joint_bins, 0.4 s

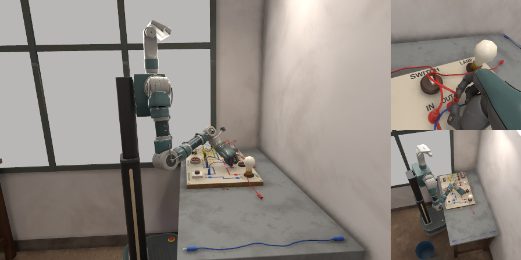R joints -2 14 -26 115 -27 -89 95, 457 -140 848, 31 16 -94, 45 -89 0, 1, tips 18 36 106, 20 58 108, 7 46 63, -10 43 56, -22 42 51. Torso joints 789. Base. Camera -75 -1246 1323, 27 94 -22, 96 -28 -2

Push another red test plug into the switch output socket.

127 127 128 126 126 129 130 0 130 139 120 130 119 120 128 128 128 128 128 128 129 127 128 128 128 128 128
